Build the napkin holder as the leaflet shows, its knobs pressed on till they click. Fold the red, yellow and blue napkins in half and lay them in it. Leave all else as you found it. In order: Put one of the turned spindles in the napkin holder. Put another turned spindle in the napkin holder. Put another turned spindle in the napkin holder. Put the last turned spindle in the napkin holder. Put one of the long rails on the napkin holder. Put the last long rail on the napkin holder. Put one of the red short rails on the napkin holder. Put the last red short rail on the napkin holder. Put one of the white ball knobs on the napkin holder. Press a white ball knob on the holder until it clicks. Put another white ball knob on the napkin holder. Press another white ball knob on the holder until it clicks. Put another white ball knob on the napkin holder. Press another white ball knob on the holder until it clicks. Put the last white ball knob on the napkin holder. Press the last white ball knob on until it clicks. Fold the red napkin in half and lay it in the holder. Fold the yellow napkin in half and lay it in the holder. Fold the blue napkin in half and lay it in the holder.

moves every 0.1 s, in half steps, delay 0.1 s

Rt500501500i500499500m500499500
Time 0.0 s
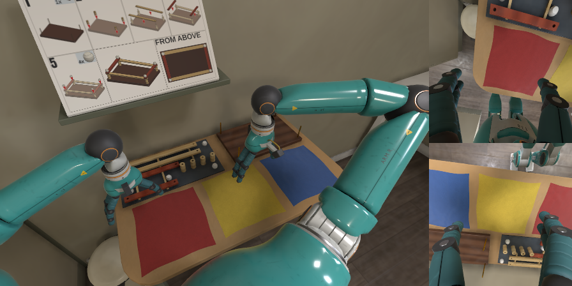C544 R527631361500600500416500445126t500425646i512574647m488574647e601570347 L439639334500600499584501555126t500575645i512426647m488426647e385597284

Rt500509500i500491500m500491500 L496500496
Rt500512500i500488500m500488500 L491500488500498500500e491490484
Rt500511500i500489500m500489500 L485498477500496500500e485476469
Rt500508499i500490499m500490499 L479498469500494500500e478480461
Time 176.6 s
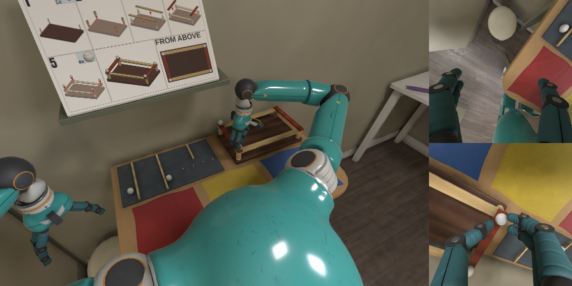C544 R520651409496600496444495417022t500480645i512519647m488519646e596603409 L405635313500600500560500580126t500575645i512426647m488426647e390586240

hold
hold
R500500500t500504500i500496500m500496500
Rt500505500i500495500m500495500
Ri500495500
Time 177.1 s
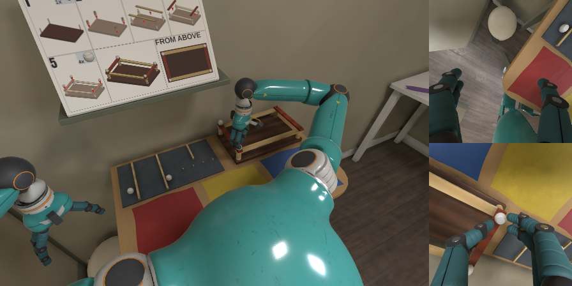C544 R520650408496600496444495417019t500482645i512518647m488518647e596603409 L405635313500600500560500580126t500575645i512426647m488426647e390586240

Rt500505500i500495500m500495500
Rt500505500i500495500m500495500
Ri500495500m500495500
Rt500505500i500494500m500495500
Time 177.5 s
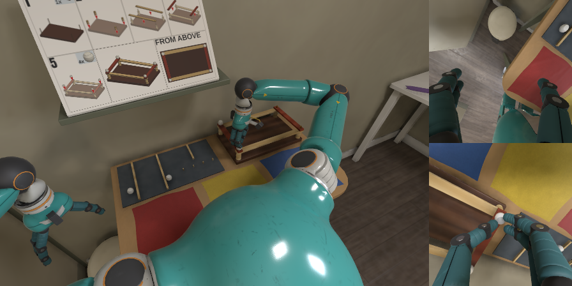C544 R520651408496600496444495417006t500488645i512511647m488511647e596603409 L405635313500600500560500580126t500575645i512426647m488426647e390586240

Rt500505500i500494500m500495500
Rt500505500i500494500m500495500
Rt500502499i500497499m500498499
Rt500512494i500490495m500490496
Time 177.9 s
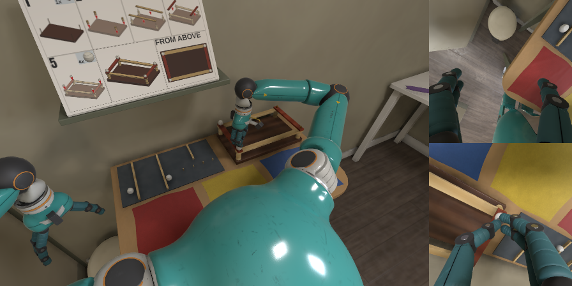C544 R520651408496600496444495417000t500493645i512505647m488506647e596603409 L405635313500600500560500580126t500575645i512426647m488426647e390586240

Rt500523487i500481490m500482491
Rt500529480i500476486m500476486
Rt500522486i500482490m500482490
Rt500515491i500487494m500488494
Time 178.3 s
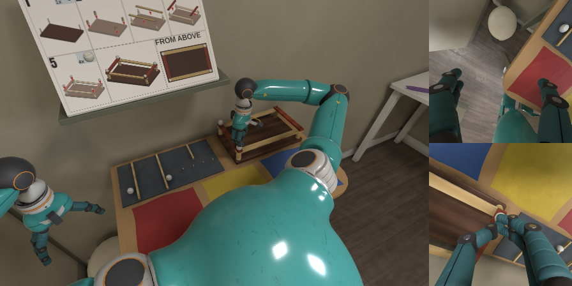C544 R520651408496600496444495417000t500501642i512500644m488501644e596603409 L405635313500600500560500580126t500575645i512426647m488426647e390586240

Rt500506496i500494497m500494497
R500502500t500500499i500499500m500499500
R500504500t500495501i500503501m500503501
R500508500t500496501m500503501
R500508500m500503501
R500508500t500497501i500503501
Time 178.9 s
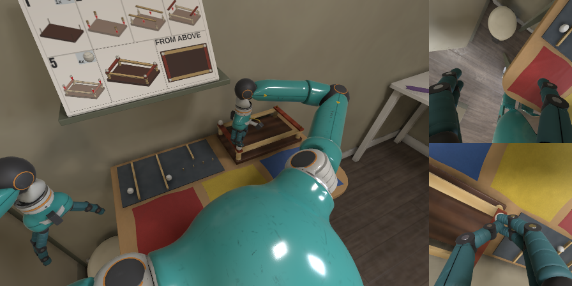C544 R520651408496600496444495417000t500497642i512502645m488503645e596603409 L405635312500600500560500580126t500575645i512426647m488426647e390586240

R500512500t500508496i500494497m500493497
R500514500t500519488i500485492m500484491
R500518500t500525483i500480488m500479488
R500518500
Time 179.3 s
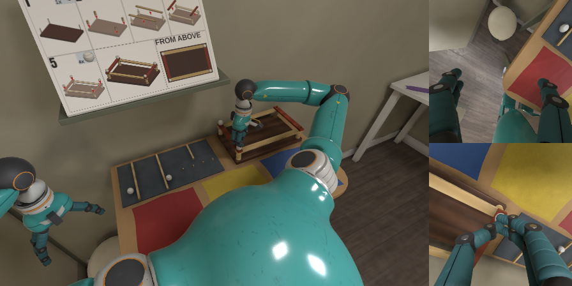C544 R520652409496600497444495417000t500498641i512501644m488501644e596603409 L405635312500600500560500580126t500575645i512426647m488426647e390586240

R498520496t500522485i500482489
R498520496t500522486
R498522496
Ri500482490
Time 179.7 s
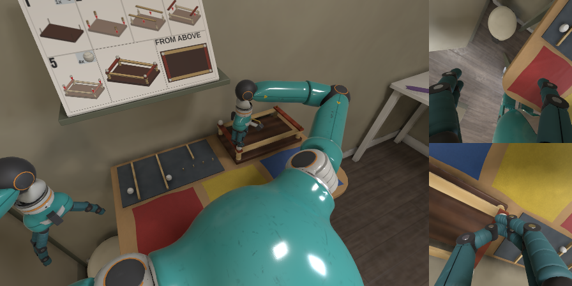C544 R520652409496600497444495418000t500501640i512499643m488499643e597603409 L405635312500600500560500580126t500575645i512426647m488426647e390586240

Rt500521487
hold
Rt500520487
Ri500483490m500483490
Rt500520486m500484490
Rt500519486i500484490
R496520494
R496516494
R498510494t500518486i500485491m500485491
R498506494m500486491
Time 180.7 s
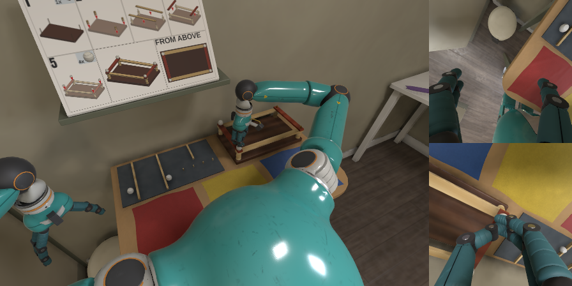C544 R520652409496600497444495417000t500501639i512498643m488499643e597603409 L405635312500600500560500580126t500575645i512426647m488426647e390586240

R498502496t500518486i500486492
R500496496t500516487i500488493m500488493
R500494498t500511491i500492496m500493496
R500494500t500505495i500497499m500498499
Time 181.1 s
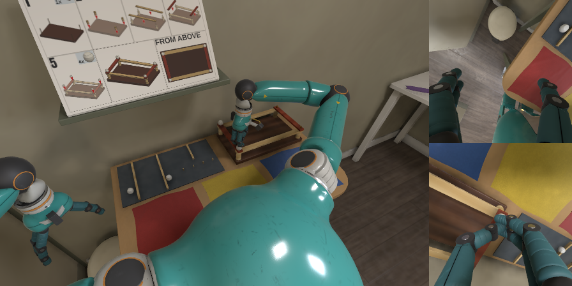C544 R520652409496600496444495417000t500500639i512498643m488499643e597603409 L405635312500600500560500580126t500575645i512426647m488426647e390586240

Rt500500499i500502502m500502502
Rt500494502i500507504m500507504
Rt500492502i500508504m500508504
Rt500493502
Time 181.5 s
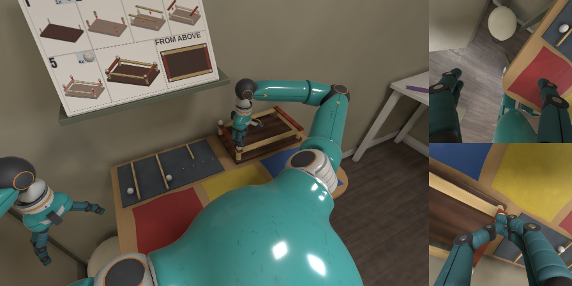C544 R520651409496600496444495417000t500497640i512501645m488503646e597603409 L405635313500600500560500580126t500575645i512426647m488426647e390586240

Rt500494502i500507503m500506503
Rt500494502i500508502m500506501
Rt500488503i500514502m500512501
Rt500484503i500518501m500515500
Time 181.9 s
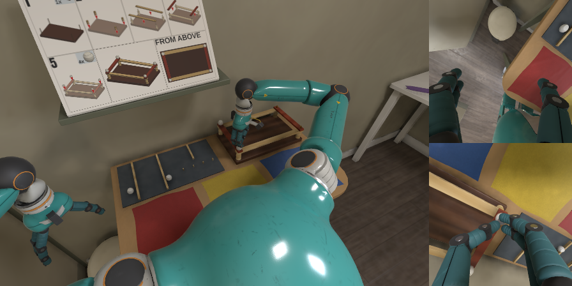C544 R520651409496600496444495417001t500490642i512507647m488510648e597603409 L405635313500600500560500580126t500575645i512426647m488426647e390586240

hold
Rt500493501i500508499m500507499
hold
Rt500500501i500501499
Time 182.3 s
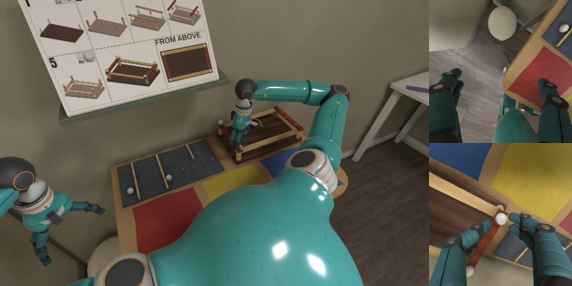C544 R520651409496600496444495417030t500476645i512523648m488523647e597603409 L405635313500600500560500580126t500575645i512426647m488426647e390586240

hold
Ri500499500m500499500
Rt500501500i500499500
Rt500502500
Ri500499499
Rt500501500
R500502500
R500506500
R502512500
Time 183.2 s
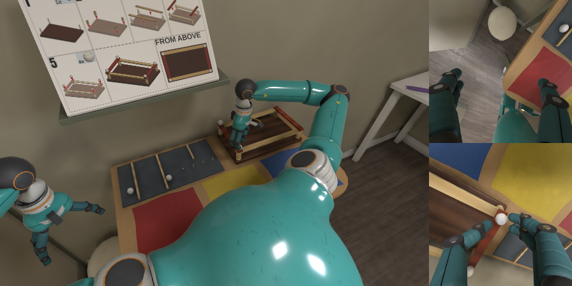C544 R520652409496600496444495417027t500477645i512521646m488522647e597603409 L405635313500600500560500580126t500575645i512426647m488426647e390586240

R502514500
R500514502
R500514500
R500512500e500498498
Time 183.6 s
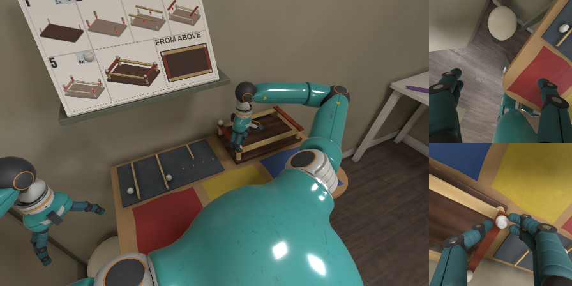C544 R520655409496600496444495417027t500477645i512521646m488522647e597604409 L405635313500600500560500580126t500575645i512426647m488426647e390586240

R500508500e498498500
Re498500500
R500502500
hold
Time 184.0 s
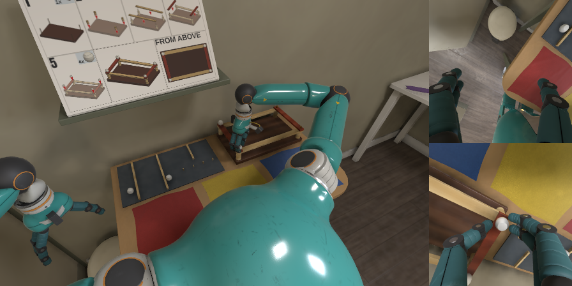C544 R520656409496600496444494417027t500477645i512521646m488522647e597604408 L405635313500600500560500580126t500575645i512426647m488426647e390586240

hold
Rt500504500i500497500m500495499
Ri500496500m500494499
Rt500504500i500496500
Rt500504500i500496500m500495500
Rt500504500i500496500m500496500
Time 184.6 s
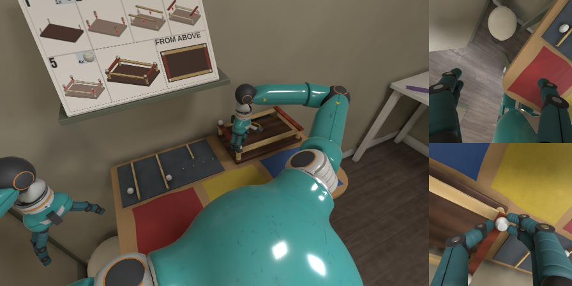C544 R520656409496600496444495417020t500481645i512518646m488517646e597604408 L405635313500600500560500580126t500575645i512426647m488426647e390586240

Rt500504500i500496500m500501500
Rt500504500i500496500m500501500
Rt500501500i500499500m500498500
Rt500503499i500498499m500494499
Rt500504498i500497498m500493498
Rt500505498
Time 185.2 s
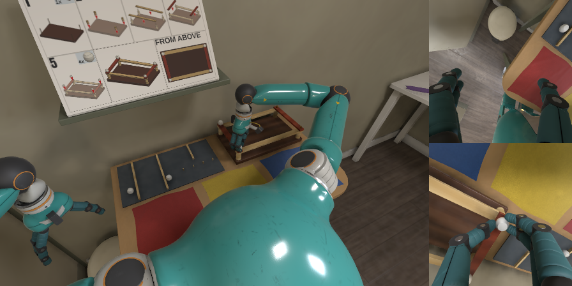C544 R520656409496600496444495417013t500485645i512515646m488515647e597604408 L405635313500600500560500580126t500575645i512426647m488426647e390586240

Rt500506498i500496499m500494498
hold
Rt500504499m500495499
hold
Ri500497499
R500498500
R500496500
R500494500
R500492500
R500492500t500506498i500496499
R500492500t500507497m500494497
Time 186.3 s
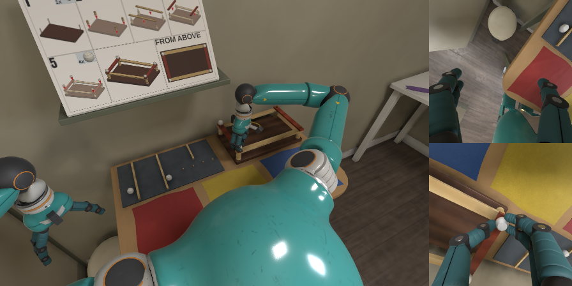C544 R520656409496600496444495417013t500485646i512515647m488515647e597604408 L405635313500600500560500580126t500575645i512426647m488426647e390586240

R500492500
Ri500496498
Rm500494498
hold
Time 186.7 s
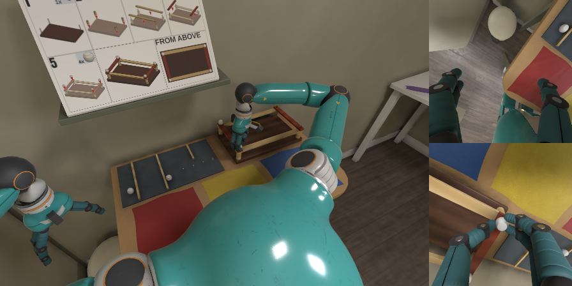C544 R520655409496600496444495417012t500485646i512514646m488515647e597603408 L405635313500600500560500580126t500575645i512426647m488426647e390586240

hold
R500498500
R500500500
R500500500
R500500500
R500500500
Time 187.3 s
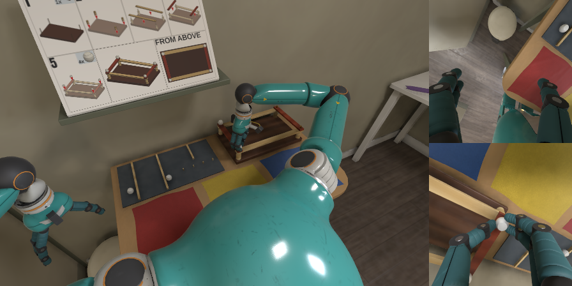C544 R520656409496600496444494417012t500485645i512514646m488515647e597604408 L405635313500600500560500580126t500575645i512426647m488426647e390586240

R500500500
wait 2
Rt500503499i500498500m500497499
Rt500499500i500500501m500499500
Rt500498500i500502500m500502500
Rt500497500i500503500m500503500
Rt500497499i500504499m500504499
Rt500495500i500506500m500506500
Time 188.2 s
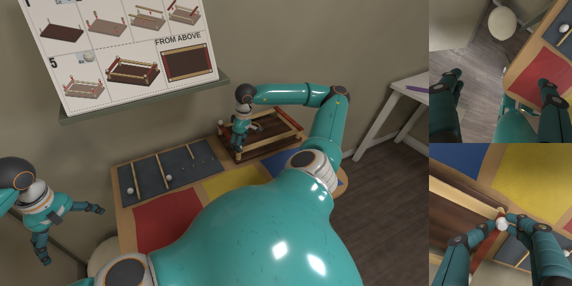C544 R520656409496600496444495417017t500483646i512517647m488517647e597604408 L405635313500600500560500580126t500575645i512426647m488426647e390586240

Rm500504500
Ri500502500m500502500
Rt500498500
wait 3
R500492500
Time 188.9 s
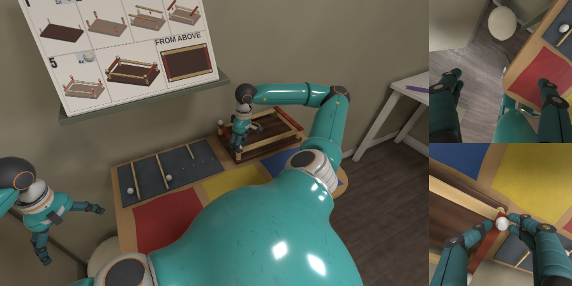C544 R520656409496600496444495417026t500478645i512521647m488521647e597604408 L405635313500600500560500580126t500575645i512426647m488426647e390586240

R500482500
R498478498
R496480494
R487488487504494502500
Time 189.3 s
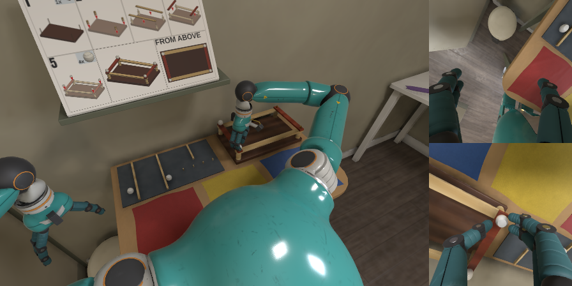C544 R520653409496600496444495417027t500477645i512521647m488521647e597603409 L405635313500600500560500580126t500575645i512426647m488426647e390586240

R479494479508486504500
R469500471512482503500
R462506466512478503500
R456512468508476502500
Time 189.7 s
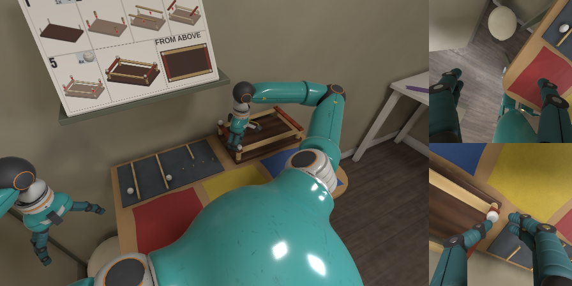C544 R516651405494600501451498413027t500477645i512521647m488521647e593604411 L405635313500600500560500580126t500575645i512426647m488426647e390586240

R453520474504474500500t500501500e445518525
R447524481500472496500e433522525
R443528485498470494500e423530524
R439530487496468494500e421534520
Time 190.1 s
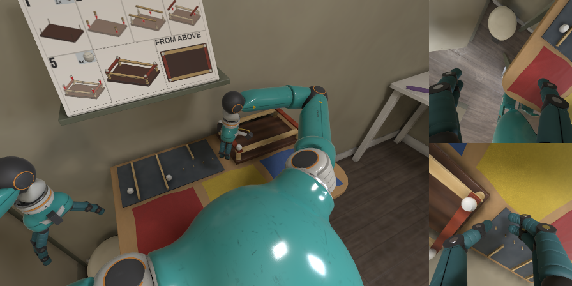C544 R504655398495600504471502404027t500477645i512521647m488521647e576610417 L405635313500600500560500580126t500575645i512426647m488426647e390585240

R441530487496468492500
R441526487498468494500
R441524487498466496500
R443518489500466498500
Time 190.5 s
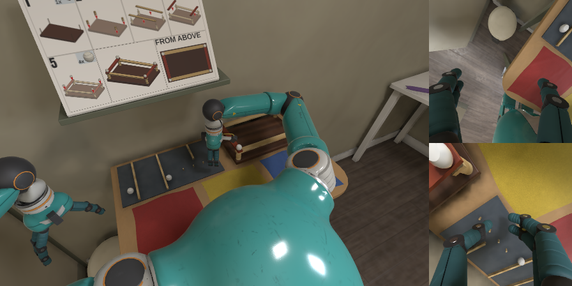C544 R491662395499600500496500400027t500477645i512521647m488521647e560616420 L405635313500600500560500580126t500575645i512426647m488426647e390586240

R445510489500466500500
R445506489500468500500
R445504491500468500500
R445506491500466500500
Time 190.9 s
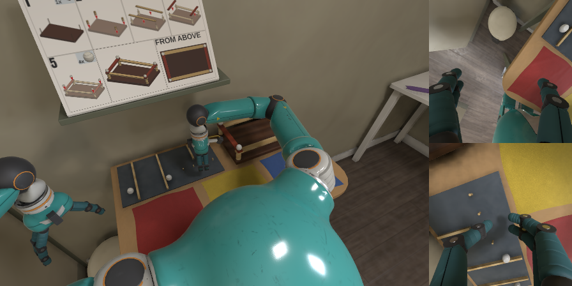C544 R479664393500600500521500402027t500477645i512521647m488521647e547619419 L405635313500600500560500580126t500575645i512426647m488426647e390586240

R445506491500466500500
R445506489502466502500
R445506491502466502500
R447504490500468500500
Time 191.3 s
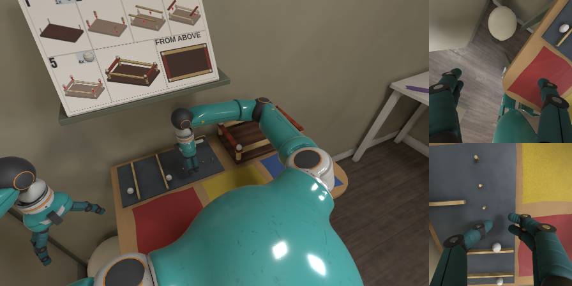C544 R469665391500600500542500409027t500477645i512521647m488521647e538619417 L405635313500600500560500580126t500575645i512426647m488426647e390586240

R447504490500470500500
R453506490500472500500
R462504492500478502500
R468504494500486502500
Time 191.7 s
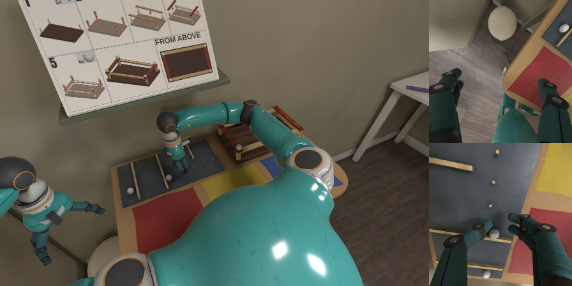C544 R457666388501600500564500423027t500477645i512521647m488521647e525619413 L405635313500600500560500580126t500575645i512426647m488426647e390586240

R470506493
R470508491
R470508491
R474506493
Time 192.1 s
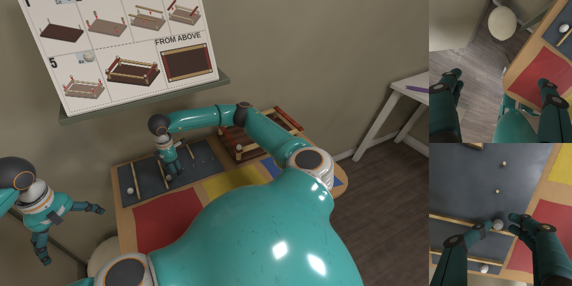C544 R451667387500600500567500426027t500477645i512521647m488521647e521620411 L405635313500600500560500580126t500575645i512426647m488426647e390586240

R480504493
R488502495
hold
hold
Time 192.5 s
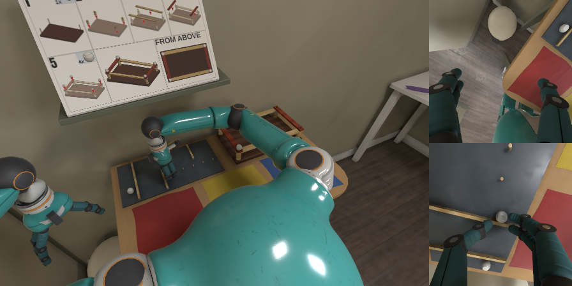C544 R446668385500600500567500425027t500477645i512521647m488521647e517620409 L405635313500600500560500580126t500575645i512426647m488426647e390586240

hold
R502502502
R504506504
R504508504500502500500
R506508504
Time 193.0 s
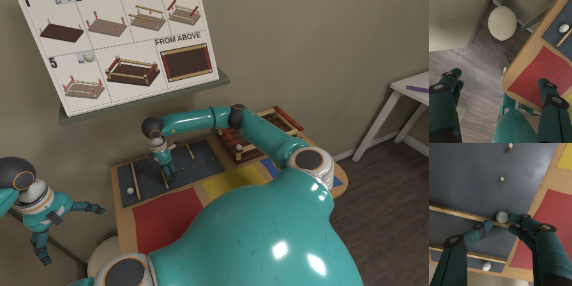C544 R447669386500600500566500425027t500477645i512521647m488521647e518620409 L405635313500600500560500580126t500575645i512426647m488426647e390586240

R504510504500502500500
R502514502
R500514500
R500514500
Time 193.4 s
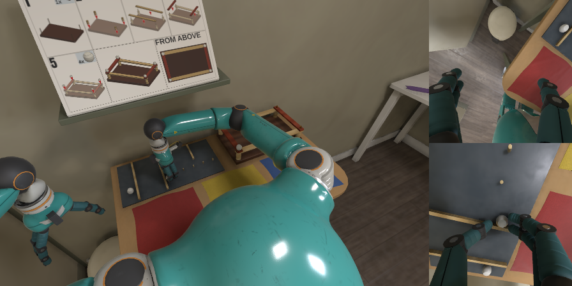C544 R448671386500600500565500424027t500477645i512521647m488521647e518622409 L405635313500600500560500580126t500575645i512426647m488426647e390586240

R500510500
R500508500
hold
hold
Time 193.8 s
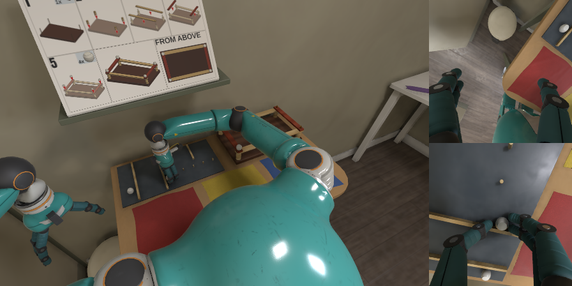C544 R447673386500600500565500424027t500477645i512521647m488521647e518623409 L405635313500600500560500580126t500575645i512426647m488426647e390586240

hold
Rt500505500i500495500m500494500
hold
Rt500505500i500495500m500494500
Rt500505500i500495500m500494500
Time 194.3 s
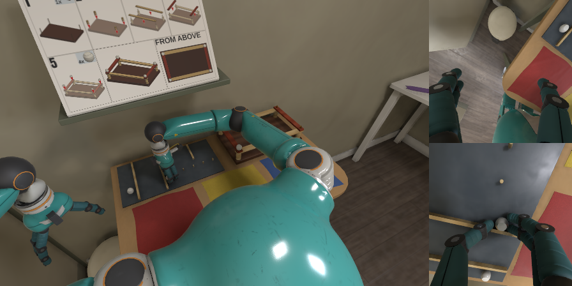C544 R447673386500600500565500424019t500481646i512517647m488517647e518623409 L405635313500600500560500580126t500575645i512426647m488426647e390586240

Rt500501500i500495500m500499499
Ri500495500m500499499
Rt500499500i500498500
Rt500505498i500499499m500495499
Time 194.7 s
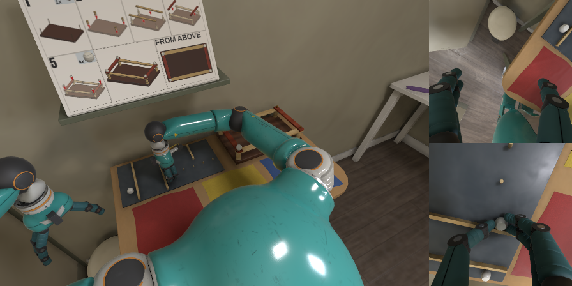C544 R447673386500600500565500424016t500482646i512513647m488516647e518623409 L405635313500600500560500580126t500575645i512426647m488426647e390586240

Rt500508498i500498499m500494499
hold
Rt500506498i500497499
Rm500494498
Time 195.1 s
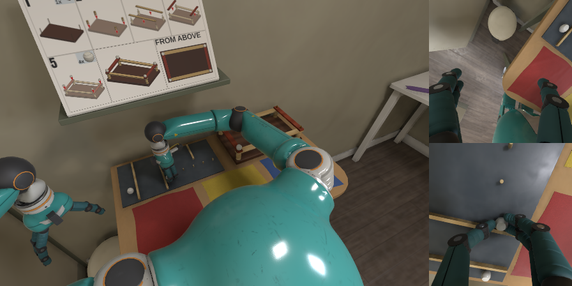C544 R447673386500600500565500424014t500483646i512514647m488516647e518623409 L405635313500600500560500580126t500575645i512426647m488426647e390586240

hold
hold
R500492500t500507497i500495498m500493497
R500484500t500508497
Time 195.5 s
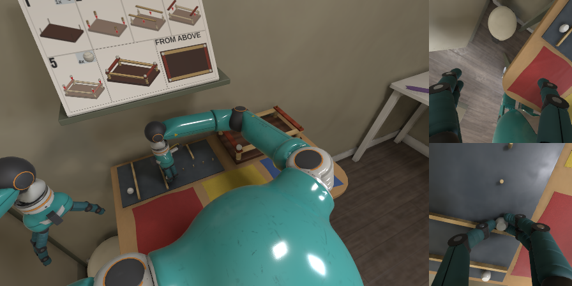C544 R447673386500600500565500424014t500483646i512513647m488515647e518622409 L405635313500600500560500580126t500575645i512426647m488426647e390586240

R500480502m500493498
R502480502
R506480506500504500500
R512482509500508500500
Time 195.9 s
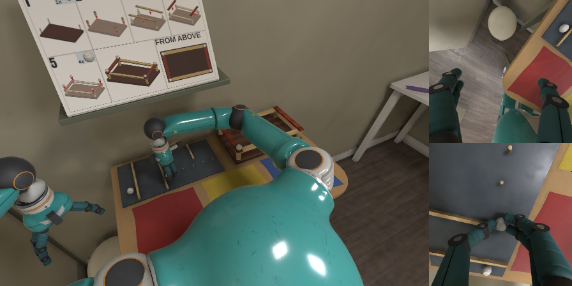C544 R448669387500600500565500424013t500484645i512513646m488515647e519620410 L405635313500600500560500580126t500575645i512426647m488426647e390586240

R523486515500514500500
R531488523500518500500
R533488524500518500500
R531490523500518498500
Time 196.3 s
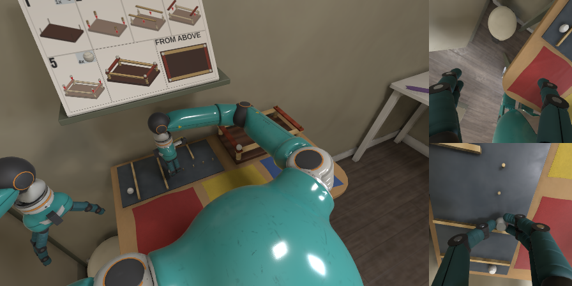C544 R452666390500600500558500419013t500484645i512513646m488515647e523619412 L405635313500600500560500580126t500575645i512426647m488426647e390586240

R523492517500514498500
R517494511500510500500
R508496508
hold
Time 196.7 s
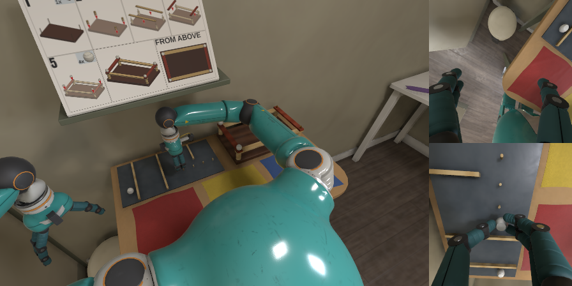C544 R457664394500600500549500413013t500484645i512513646m488515647e528618414 L405635313500600500560500580126t500575645i512426647m488426647e390586240

R500500500
hold
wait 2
R508500506498504500500
R517498511498508502500
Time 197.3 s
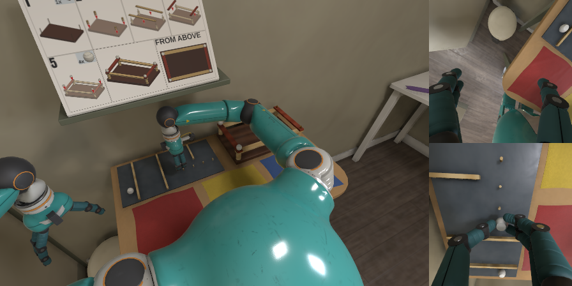C544 R458664394500600500549500413013t500484645i512513646m488515647e529618415 L405635313500600500560500580126t500575645i512426647m488426647e390586240

R529496521498514504500
R537494526496518504500
R550492534496522506500
R560492539494526506500
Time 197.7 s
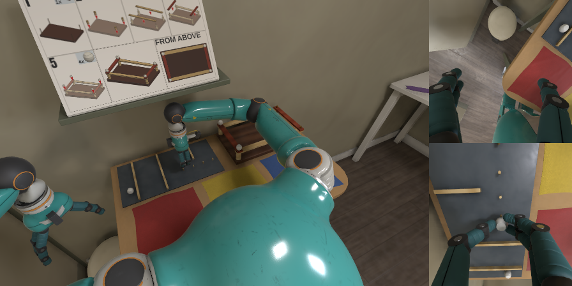C544 R463663398498600498540499408013t500484645i512513646m488515647e536619417 L405635313500600500560500580126t500575645i512426647m488426647e390586240

R566490545494530506500
R568490549494532506500
R572488549492532506500
R572488547492532506500
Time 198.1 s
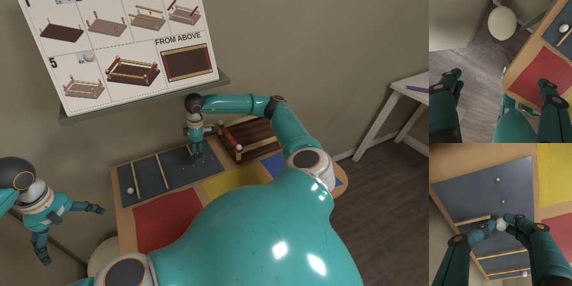C544 R477661408492600496519497402013t500484645i512513646m488515647e554618419 L405635313500600500560500580126t500575645i512426647m488426647e390586240

R566488545494526506500
R560486541498518504500
R556480537498510502500
R554476535
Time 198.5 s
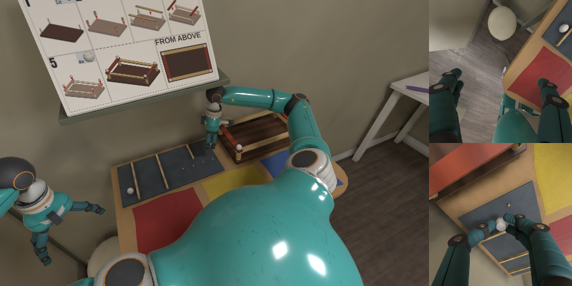C544 R493658419486599494500494400013t500484645i512513646m488515647e575615417 L405635313500600500560500580126t500575645i512426647m488426647e390586240

R554478535500504498500
R556480535502508496500
R560484535504518494500
R564490537506526490500
